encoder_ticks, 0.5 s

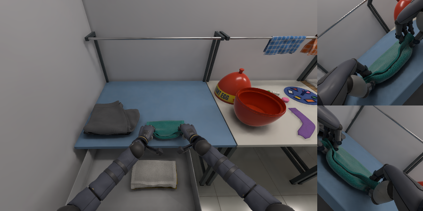R joints 21 25 -41 81 -4 -23 41, 630 -134 803, 45 14 -88, 84 25 47, 4, tips 16 42 121, 19 62 125, 4 61 125, -12 56 122, -28 57 110. L joints 20 11 -40 78 -20 -29 45, 624 38 802, 46 -12 -88, -85 23 -48, 2, tips 17 -43 122, 21 -60 126, 4 -59 125, -13 -54 122, -28 -55 109. Torso joints 761. Base. Head 0 42. Camera 133 0 1479, 74 0 -67, 0 -100 0
2286,2331,1582,2966,1998,1792,2515,4,16,42,121,19,62,125,4,61,125,-12,56,122,-28,57,110,2270,2169,1594,2936,1821,1715,2561,2,17,-43,122,21,-60,126,4,-59,125,-13,-54,122,-28,-55,109,761,0,0,2048,2048,2526

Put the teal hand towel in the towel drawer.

2320,2361,1565,3059,2029,1686,2531,0,19,67,108,20,42,117,5,51,121,-12,55,122,-28,57,110,2321,2224,1558,3022,1939,1638,2514,0,19,-69,108,20,-38,117,5,-48,120,-13,-53,121,-27,-55,109,761,0,0,2048,2048,2526
